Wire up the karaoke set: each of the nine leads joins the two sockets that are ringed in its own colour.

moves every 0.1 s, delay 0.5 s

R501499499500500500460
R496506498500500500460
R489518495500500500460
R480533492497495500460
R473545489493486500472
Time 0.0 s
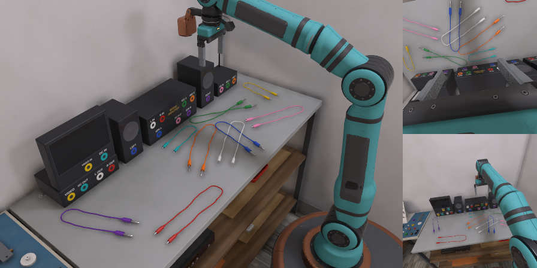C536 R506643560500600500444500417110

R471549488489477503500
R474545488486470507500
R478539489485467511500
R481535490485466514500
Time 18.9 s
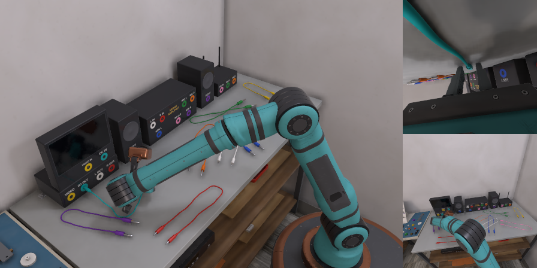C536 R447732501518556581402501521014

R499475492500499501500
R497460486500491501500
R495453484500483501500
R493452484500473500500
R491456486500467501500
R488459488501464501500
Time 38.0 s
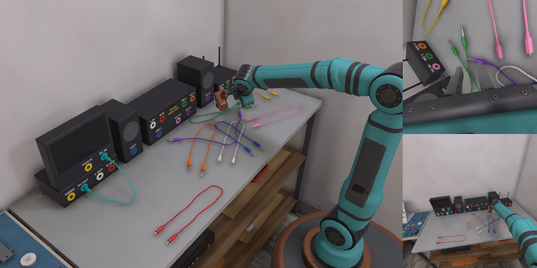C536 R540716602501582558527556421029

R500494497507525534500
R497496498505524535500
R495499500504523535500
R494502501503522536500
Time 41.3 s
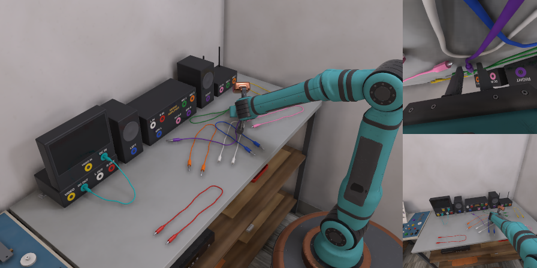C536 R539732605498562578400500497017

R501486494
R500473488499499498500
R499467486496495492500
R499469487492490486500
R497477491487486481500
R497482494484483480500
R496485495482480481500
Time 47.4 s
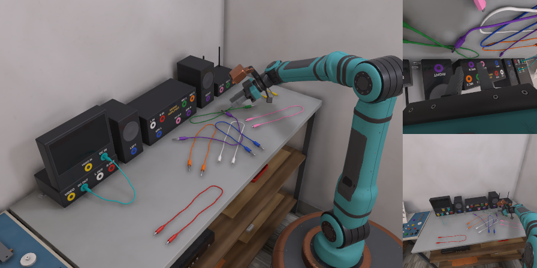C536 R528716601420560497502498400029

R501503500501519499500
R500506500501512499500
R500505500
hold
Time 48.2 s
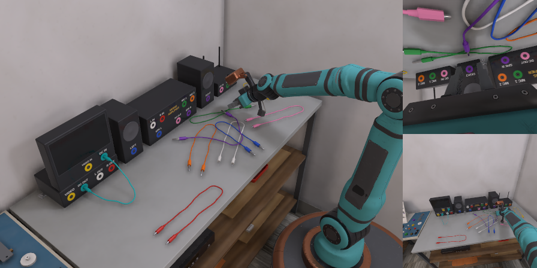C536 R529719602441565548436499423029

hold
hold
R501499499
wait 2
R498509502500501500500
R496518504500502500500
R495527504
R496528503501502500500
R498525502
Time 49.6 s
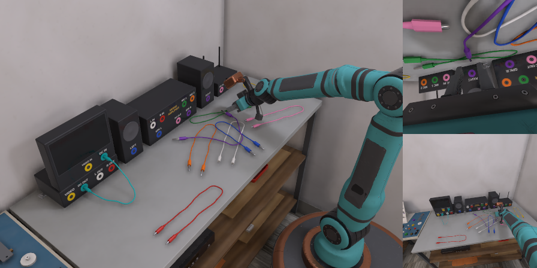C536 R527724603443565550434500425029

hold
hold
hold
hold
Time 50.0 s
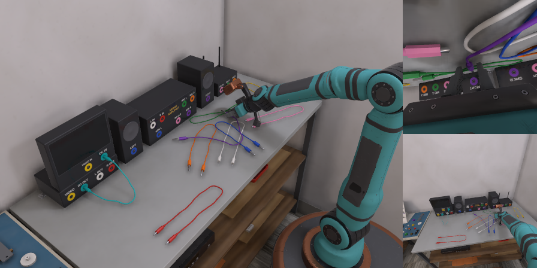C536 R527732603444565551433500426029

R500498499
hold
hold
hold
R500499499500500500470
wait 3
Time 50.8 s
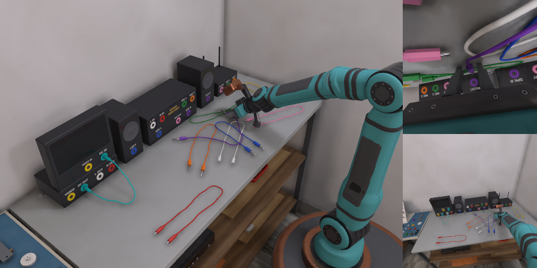C536 R527732603444565551433500426029

hold
hold
R503490497
R506482494500499500500
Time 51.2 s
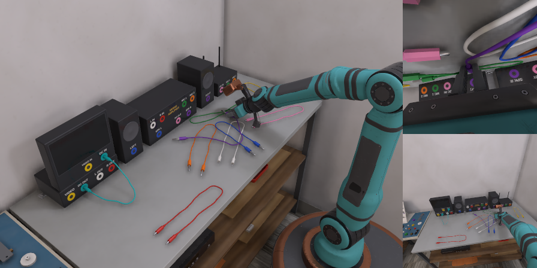C536 R526732603444565551433500426013

R508475492500493499500
R508474492499485498500
R506477493499476498500
R504480494499469497500
R502485496499464497500
R500488498499462497500
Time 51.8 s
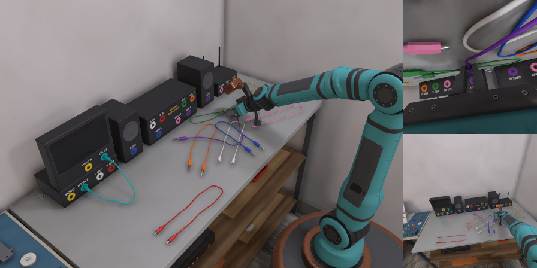C536 R527729602443565551433500425012

R497496500499462497500
R496503501499462497500
R495508502499462497500
R496511502499463497500
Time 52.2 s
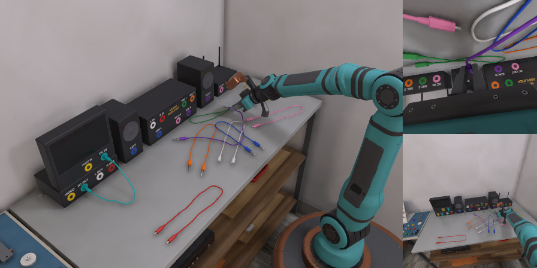C536 R529722600434567534455502411012

R497515501498466497500
R498518500498471498500
R499522499499480498500
R500523499
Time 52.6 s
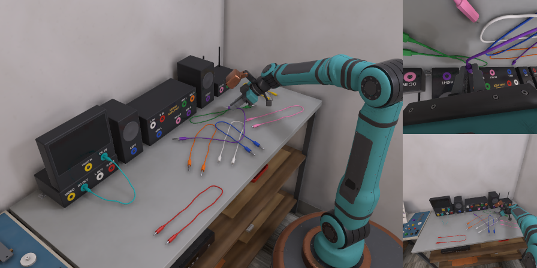C536 R528721600429570504497502400012

R500517498
hold
R500503499
hold
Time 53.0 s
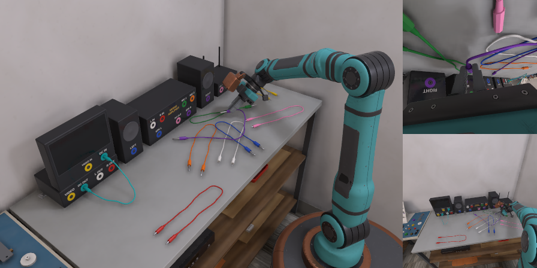C536 R527727601434572477533500406012

hold
hold
R501499499500500500517
hold
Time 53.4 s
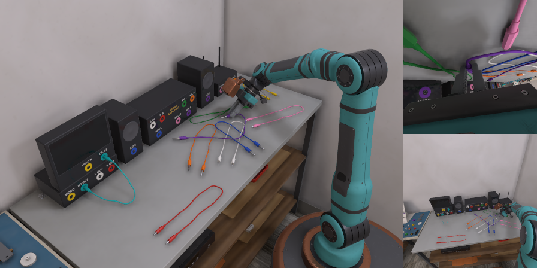C536 R527732601437573473538500408012

hold
R500498499
R500490499
R500476499
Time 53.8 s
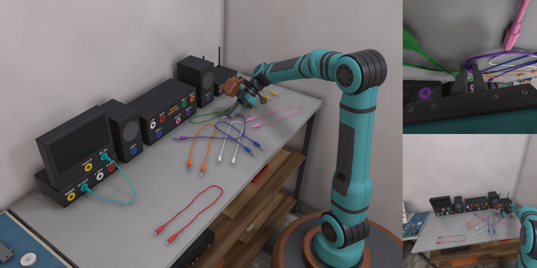C536 R527732601437573473538500408014

R502462500498500505500
R505453500494500514500
R507462501493501519500
R508482502494501517500
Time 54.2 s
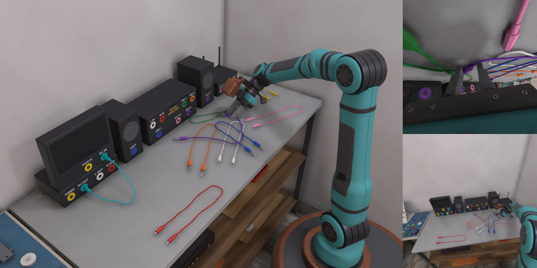C536 R527732601437573473538500408029

R506498502496500511500
hold
hold
hold
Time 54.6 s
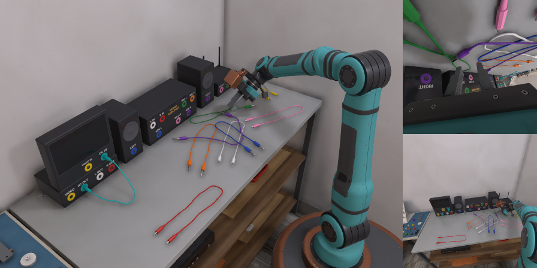C536 R528721601431566471538500408029

hold
hold
R499491496500503500500
R497484493499507500500
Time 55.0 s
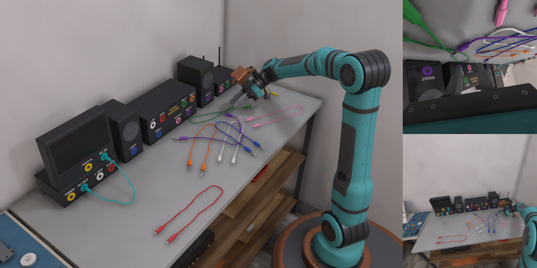C536 R530719602423556468538500408029

R496484493498517500500
R497490495498526501500
R499497498497534501500
R500500499497537501500
R500501500497539501500
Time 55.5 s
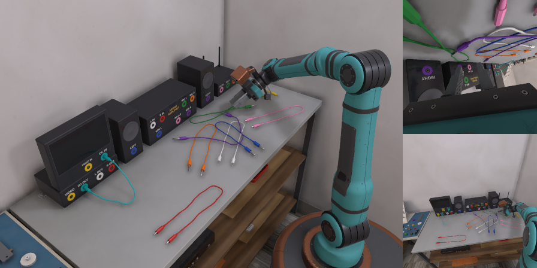C536 R529718602423556469537500407029

R501502500497539500500
R502502501497538500500
R502502500497534501500
R502505500498527501500
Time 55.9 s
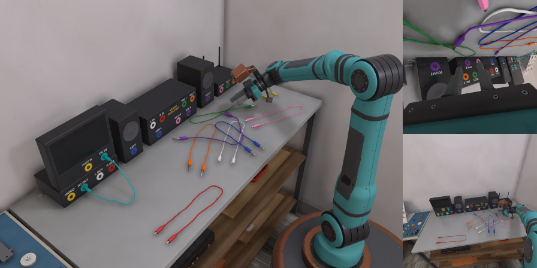C536 R528716601417555491509497400029

R502508500499519500500
R501507500500511500500
hold
R500501499500502500500
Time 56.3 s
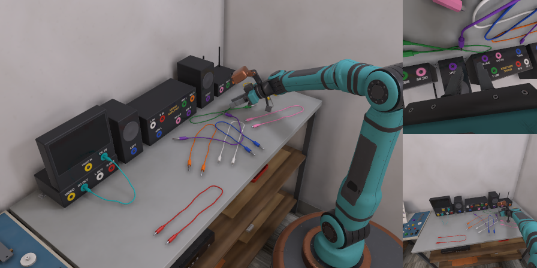C536 R528716601420555524467493406029

hold
hold
hold
R498508501500500500494
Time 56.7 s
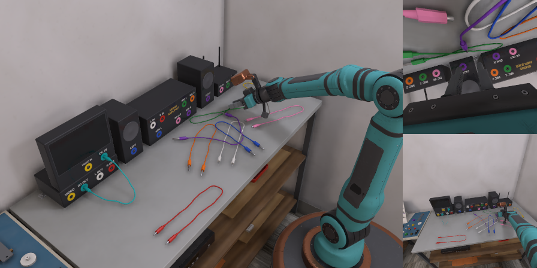C536 R529719601426555539449491415029

R496517503
R494526503
R495528503
R497524501
R499519500
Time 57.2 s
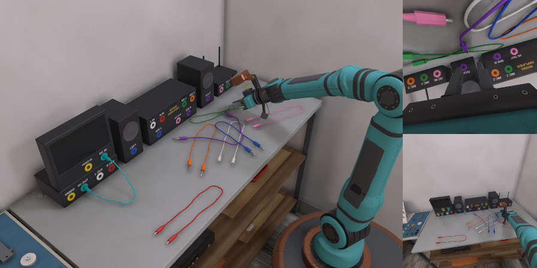C536 R528719601426555540448491415029

R500511499
R501505499
hold
hold
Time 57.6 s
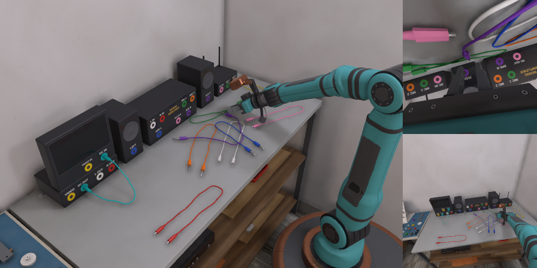C536 R527726602426555540448491415023

hold
R500499499500501499477
hold
hold
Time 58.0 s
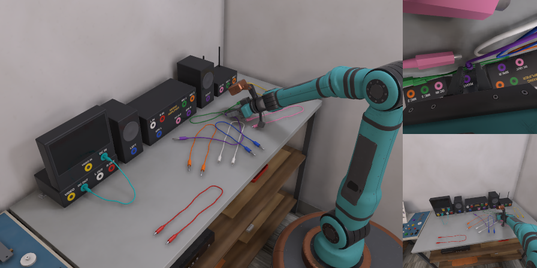C536 R526731603426555540448491415023

hold
hold
hold
R505486496
R510472494
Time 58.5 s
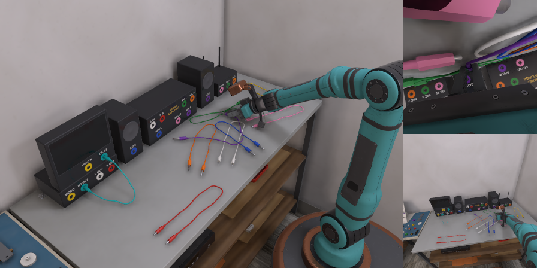C536 R526732603427555540447491416012

R515452492502501499500
R516442494503503498500
R504447508504505496500
R490462525504507496500
R475486536504506496500
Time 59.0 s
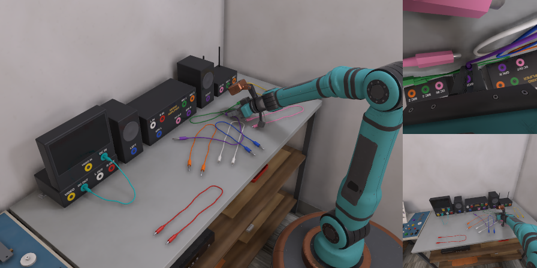C536 R527730602427555540447491416012

R468505538503505497500
R469514531
R475515523501502499500
R484510513
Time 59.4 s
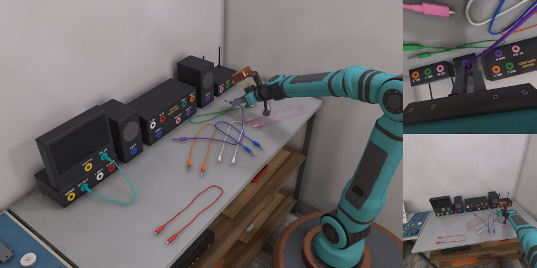C536 R531713602430556544444495417012

hold
hold
hold
hold
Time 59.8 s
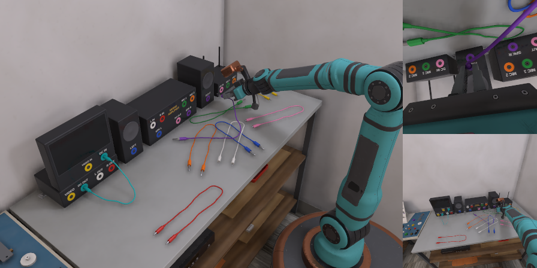C536 R521715614435557549440500420012

R499506501
R497512502
R495518503
R494519504
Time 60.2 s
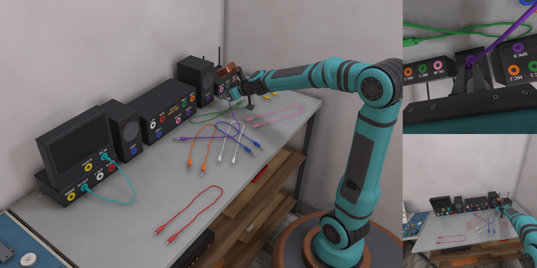C536 R518717616435557550439500421012

R492515505
R491510506
R491505506
R492502505
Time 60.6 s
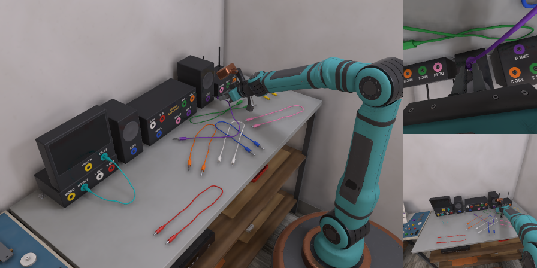C536 R517719617435557550439500421012

R493499504
R493498504
R492498505
R492499506
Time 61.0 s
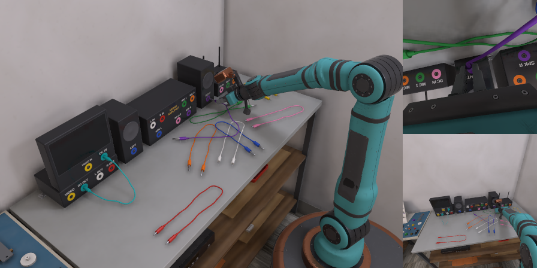C536 R515724619435558550439500421012

R491499506
R491499506
R492499506
R492499506
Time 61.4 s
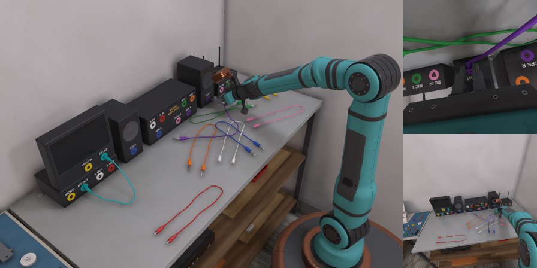C536 R512725621435557550439500421012

R492499505
R492499506
R492499506
R492499506
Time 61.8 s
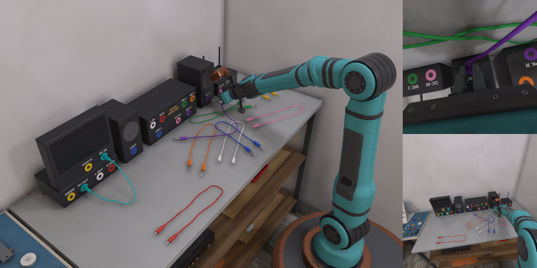C536 R509725623435558550439500421012

R491500506
R490500507
hold
hold
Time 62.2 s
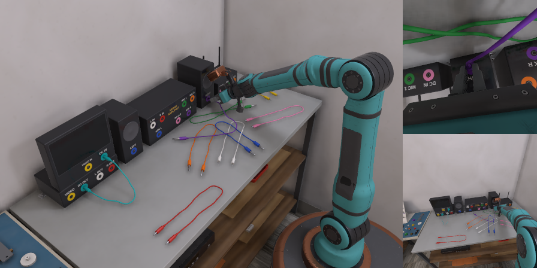C536 R508725624435558550439500421012

hold
R496499503
R498499501
R500498500
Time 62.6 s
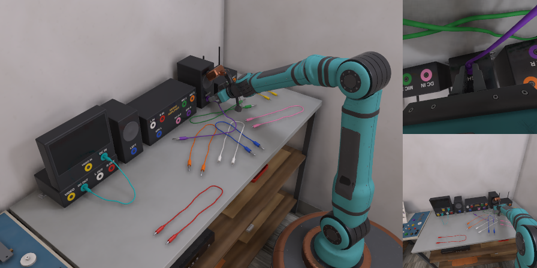C536 R506725625435558549439500421012

R501498499
hold
R501498499
hold
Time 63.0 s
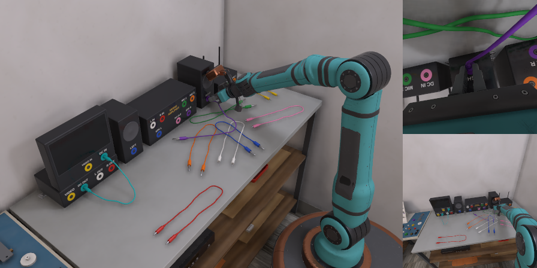C536 R506725625436558549439500421012

hold
R501498499501500500517
hold
hold
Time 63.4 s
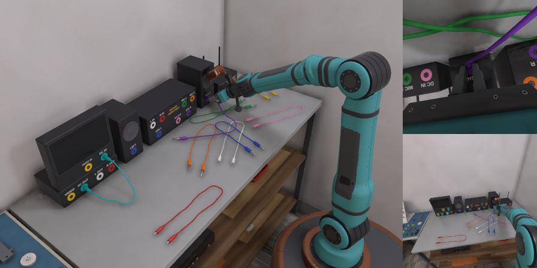C536 R506725625435558550439500421012

hold
R503492496
R508480491
R509468478500498500500
